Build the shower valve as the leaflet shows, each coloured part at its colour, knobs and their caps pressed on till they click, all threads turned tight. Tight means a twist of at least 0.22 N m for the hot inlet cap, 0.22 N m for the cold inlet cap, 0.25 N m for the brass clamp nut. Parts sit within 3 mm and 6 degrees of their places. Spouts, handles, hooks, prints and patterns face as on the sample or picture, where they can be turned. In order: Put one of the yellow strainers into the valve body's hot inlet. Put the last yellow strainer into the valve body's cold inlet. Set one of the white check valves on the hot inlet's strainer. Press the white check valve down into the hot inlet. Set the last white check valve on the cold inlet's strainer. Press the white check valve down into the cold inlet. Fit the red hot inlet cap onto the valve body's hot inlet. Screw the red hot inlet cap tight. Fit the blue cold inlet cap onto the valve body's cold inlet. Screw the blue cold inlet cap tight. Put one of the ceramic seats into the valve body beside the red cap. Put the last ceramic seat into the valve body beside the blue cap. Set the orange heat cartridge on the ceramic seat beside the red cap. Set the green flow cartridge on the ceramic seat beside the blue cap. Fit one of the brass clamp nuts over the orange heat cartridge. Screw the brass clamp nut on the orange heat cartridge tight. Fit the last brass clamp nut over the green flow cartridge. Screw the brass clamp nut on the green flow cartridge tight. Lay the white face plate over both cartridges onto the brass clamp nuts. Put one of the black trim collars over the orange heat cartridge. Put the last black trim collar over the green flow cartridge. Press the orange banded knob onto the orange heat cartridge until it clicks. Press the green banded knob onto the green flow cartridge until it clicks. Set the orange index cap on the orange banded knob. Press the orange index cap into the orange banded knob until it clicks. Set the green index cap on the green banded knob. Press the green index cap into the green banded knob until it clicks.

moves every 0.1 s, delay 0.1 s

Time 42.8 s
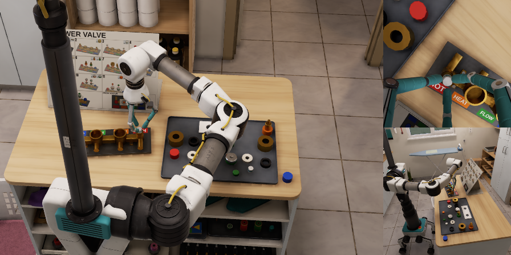C548 R457860573500600500401500486018t500484699i513508699m487508699e530800524

Ri496497500m504498500
Rt500504500i496498500m504498500
Rt500504500
Rt500503499i495497498m505497498
Rt500518492i476486488m523486488
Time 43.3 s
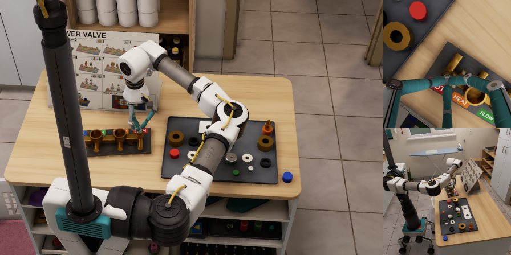C548 R457860573500600500401500486005t500491699i507504699m493505699e530800524

Rt500503499i496497498m504497498
R498503499t500506499i491495497m509496497
R498508500t500500501i498500500m502500500
R498513500
R499515500t500498501i503502501m497502501
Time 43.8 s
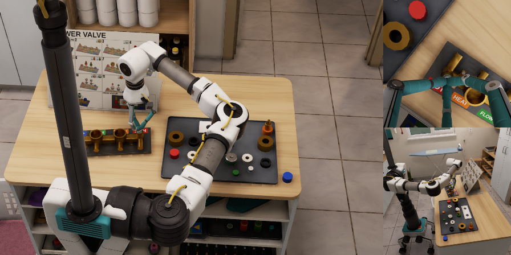C548 R457861573500600500401500486000t500493698i505502698m495502698e530800524

R499516500t500500501i500501501m500501501
R499514500t500505498i494498498m506497498
R499515500
R499513500
R499507500
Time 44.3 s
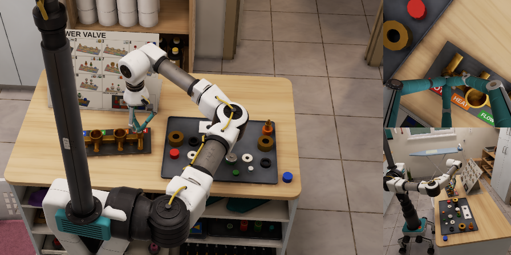C548 R457862573500600501401500486000t500492698i505501697m495502697e530801524

R499501500
R499499500
hold
hold
hold
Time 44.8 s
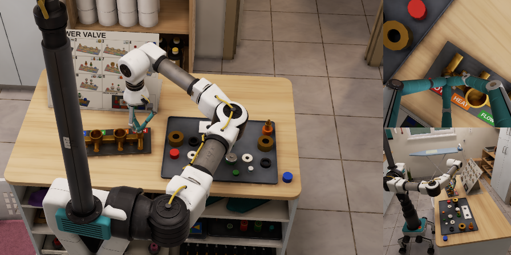C548 R457862573500600500401500486000t500493698i505502697m495502697e529801524

R502495497t500503499i495498499m504499499
R507491495t500496500i503503500m497503500
R521488490t500488501i511507501m489507501
R536488485t500486502i513509502m486508502
R550491480
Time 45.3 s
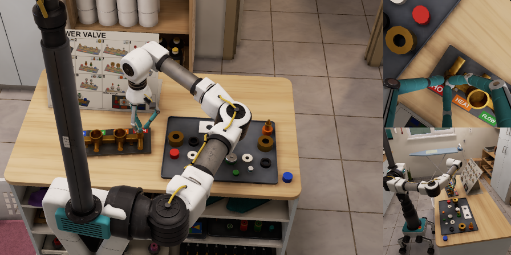C548 R460860571500600500401500486015t500484699i512506698m488507698e532800523

R558494477
R562498475m499501500
R563500475
R564501475
R564502475
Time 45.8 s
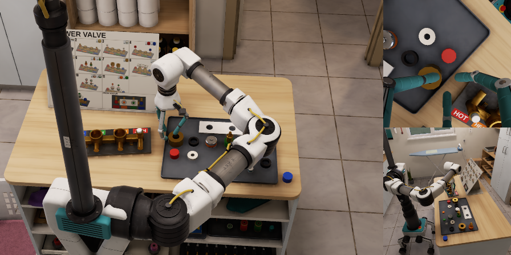C548 R486858563500600500401500486030t500478700i518511700m481511700e552801509

R564502474
R563503474
R563504474e534501446
R563506475e531501445
R563507475e527501446
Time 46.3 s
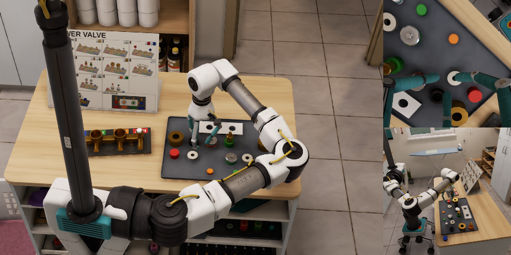C548 R513860554500600500401500486030t500478700i518511700m481511700e569802489

R563507475e523502447
R563508475
R562509475
R558512476
R553515479
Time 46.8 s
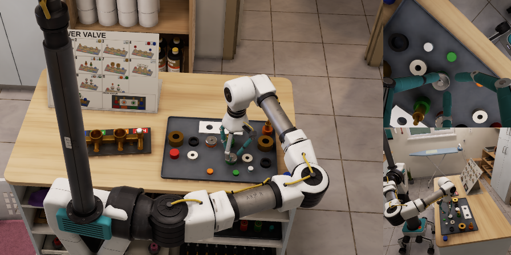C548 R540864544500600500401500486030t500478700i518511700m481511700e579803467

R539516485
R525515490
R511510495
R503505498
hold
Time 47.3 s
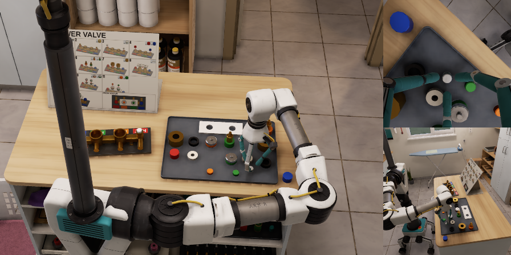C548 R554870540500600500401500486030t500478700i518511700m481511700e582804456

hold
hold
R499505499
R499512499
R499515499
R499513499
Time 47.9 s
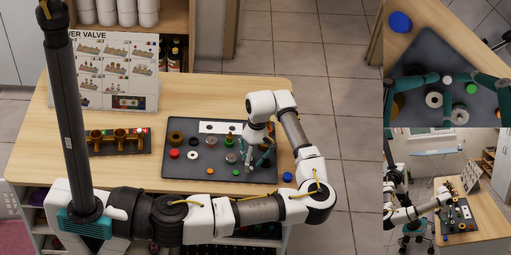C548 R554872539500600500401500486030t500478700i518511700m481511700e582804455

hold
hold
hold
hold
Rt500506500i495497500m504497500
hold
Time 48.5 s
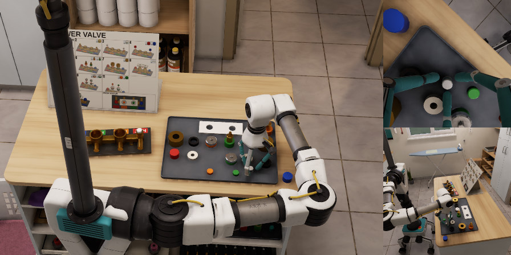C548 R554875539500600500401500486030t500478700i518511700m481511700e582805455

Rt500506500i495497500m504497500
Rt500506500i495497500m505498500
Rt500506500i495497500m505498500
Rt500502500i499499500m505498500
Rt500504498i495496497m504497498
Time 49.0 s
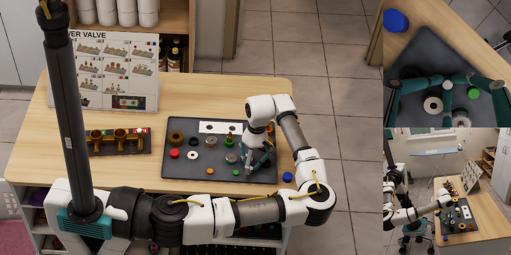C548 R554875539500600500401500486015t500487700i512507701m487508700e582805455

Rt500508497i489493495m509494496
Rt500512495i484491493m514491494
Rm514492494
R498496499
R498491499
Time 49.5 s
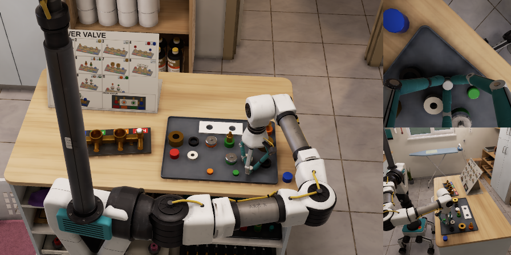C548 R554875539500600500401500486013t500489699i511507699m488507699e582805455

R494483500i486490494
R486475502
R472472506
R455473510e495493526
R442477512
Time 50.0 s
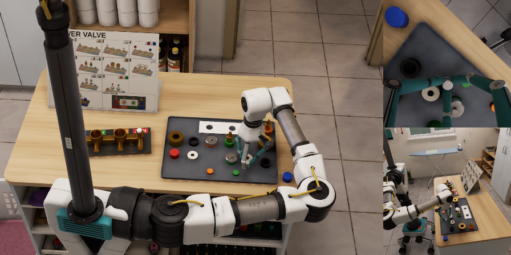C548 R549868540500600500401500487013t500488699i511507699m488507699e582804457

R434481514
R431484514
R431487514
R431488514
R431489514500500501500e478497548
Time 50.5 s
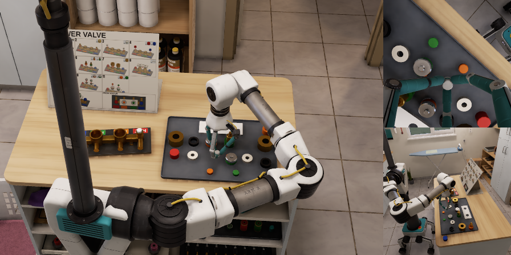C548 R522861545501600500401501486013t500488699i511507699m488507699e576802475

R431490514e474496549
R431491514e470495549
R430492514
R430493514t500510497i485491494m515493494
R430494514
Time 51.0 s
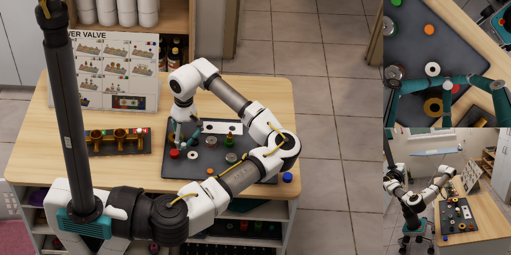C548 R494858551500600500401500486013t500488699i511507699m488507699e564801496

R431495514
R431495515
R430495514
R430496514
R430496514
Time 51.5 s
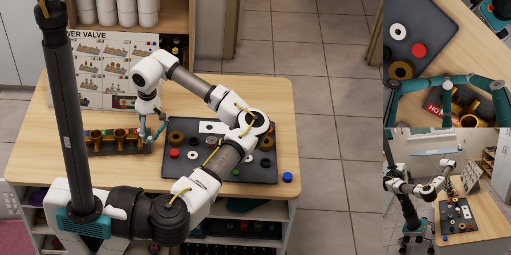C548 R465856556500600499401500486013t500488699i511507699m488507699e544799515

R431497514
R431497514
R431498514
R430499514
R430500514
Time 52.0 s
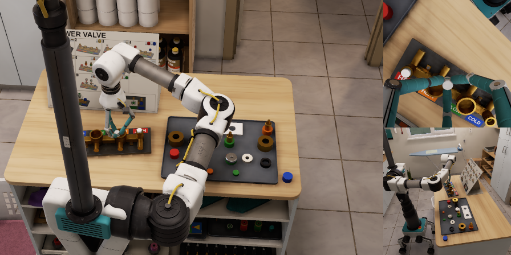C548 R436855562500600499401500486013t500488699i511507699m488507699e519798528

R430501514
R433503514
R436505513
R447508510
R462511507
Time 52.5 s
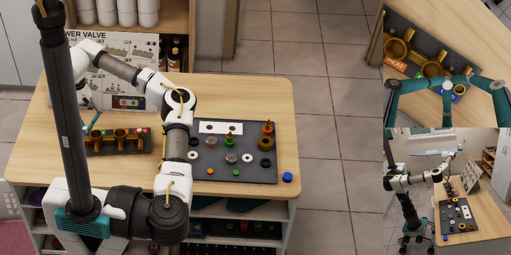C548 R408856567500600499401500487013t500488699i511507699m488507699e492796533

R478510504
hold
R497502500
hold
hold
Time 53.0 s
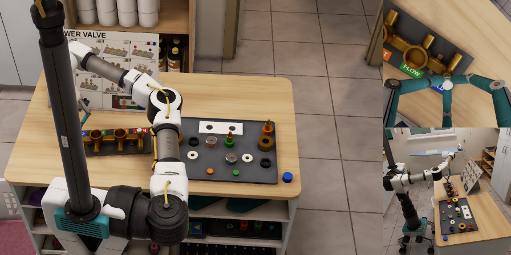C548 R401860568500600500401500486013t500488699i511507699m488507699e482797533

hold
hold
R500499498
hold
hold
R500500499
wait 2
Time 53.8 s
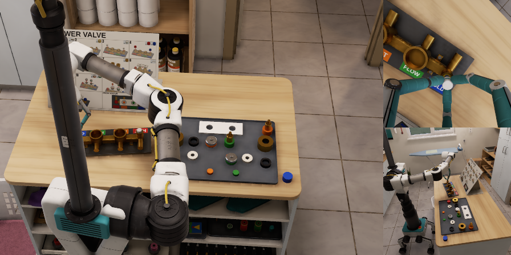C548 R401860568500600500401500486013t500488699i511507699m488507699e483797533

R500501499
R501502499
R501504499
R500505499
R499505499
R499505499
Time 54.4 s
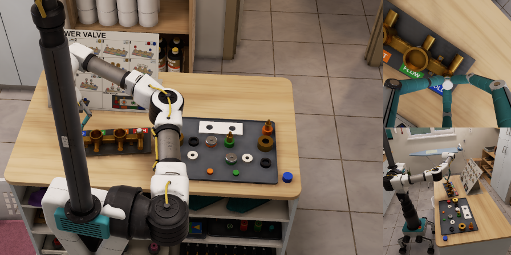C548 R401861568500600500401500486013t500488699i511507699m488507699e483798533

R499505499
R499505499
R500504499
hold
hold
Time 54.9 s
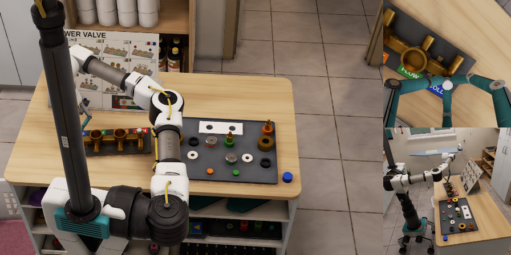C548 R401863568500600500401500486013t500488699i511507699m488507699e483799533

Rt500507498i489494496m512494496
Rt500502500i496498499m504498499
Rt500499500i501500500m499500500
Rt500499500i501500500m499501500
Rt500498500i502501500m499501500
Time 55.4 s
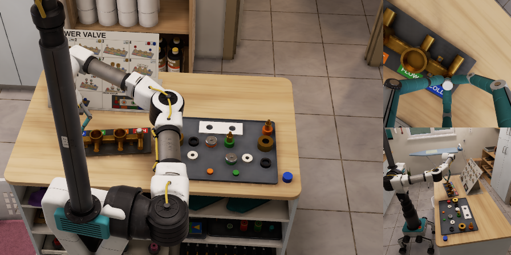C548 R401863568500600500401500486016t500487699i512508700m486508699e483799533

R499500500t500498500i502501500m499501500
Rt500496500i503502500m496502500
hold
Ri502501500
Rt500498500m501500500
R499498499m501500500
R499492499
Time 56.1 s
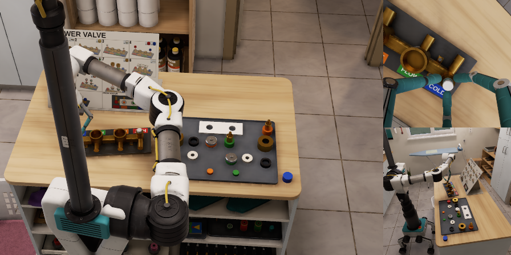C548 R401864568500600500401500486025t500482699i516510700m483510699e483799533

R499485499
R499486499
R499491499
Ri501500500
hold
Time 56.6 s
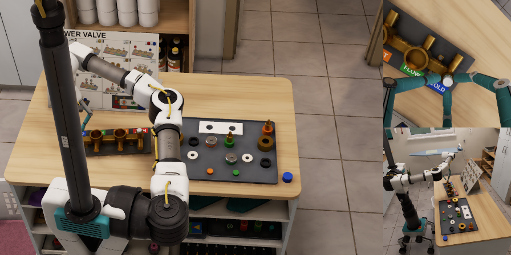C548 R401860568500600500401500486025t500481699i516510700m483510699e483797533

hold
Rt500502500i497498500m502499500
Rt500505500i495497500m504497500
hold
Rt500505500i495497500m504498500
Rt500505500i495497500m504498500
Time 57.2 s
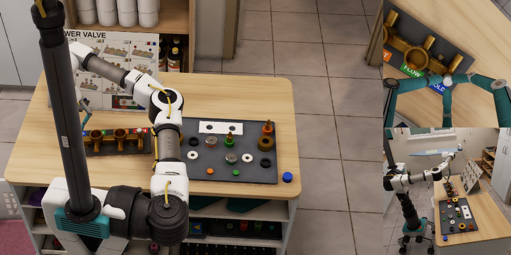C548 R401860568500600500401500486017t500485699i513507700m487508699e483797533

Rt500505500m504498500
Rm504498500
Rt500506498i490494496m508495497
R500500499
R499504499t500499501i499499500m500500501
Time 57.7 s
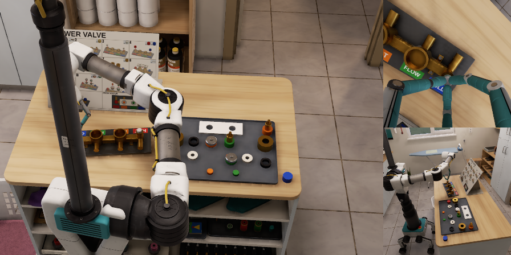C548 R401860568500600500401500486004t500493699i508505700m492505699e483797533

R499509500i502501501m498501502
R499513500t500498501
R499516500
R500516500m498500501
R500516500
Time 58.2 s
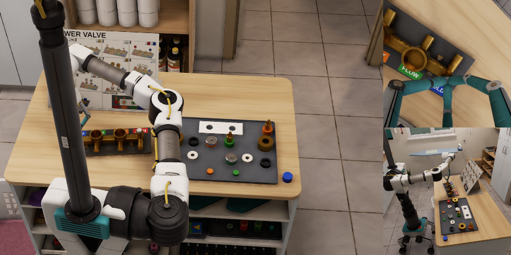C548 R401862568499600500401499486002t500492699i508504699m495504698e483798533

Rm497501503
R499514500t500504498i493496497m504497499
R499508500t500514495i481489492m515490494
R499502500t500524490i469482484m527483486
R499500500t500535482i455474471m538477474
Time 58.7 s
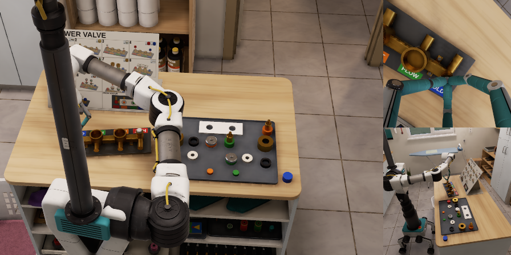C548 R401862568499600500401499486000t500493698i507505698m498502696e483799533

Rt500538480i452471467m540476472
Rt500533483i457474472m534480477
R498500501t500531485i459475474m531481479
Rt500504499i490493496m503497500
Rt500517493i475484487m518488491
